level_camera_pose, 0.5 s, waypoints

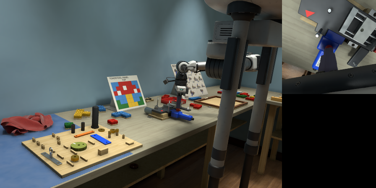R 235 322 1282, 0 100 1, 5 -1 100, 0. Base. Camera 397, 1 20 98, 100 -7 0
R559580570500600501505499600000 B500500500

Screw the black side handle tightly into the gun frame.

R554567568500600500501500600040
